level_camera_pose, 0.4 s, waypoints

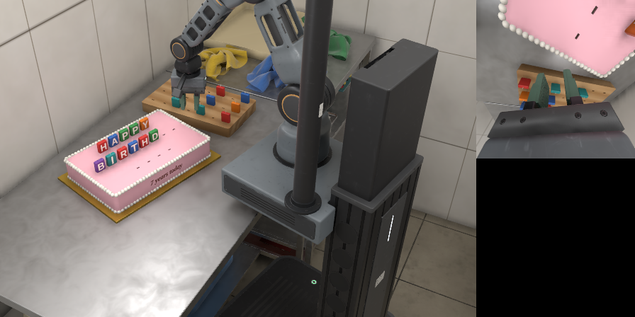R -146 950 1504, -1 100 0, -100 -1 6, 28. Base. Camera 1082, 0 61 79, 100 0 0
R463738626499600500400499506028 B500500500

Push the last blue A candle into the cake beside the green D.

R485740647499600500414500449028
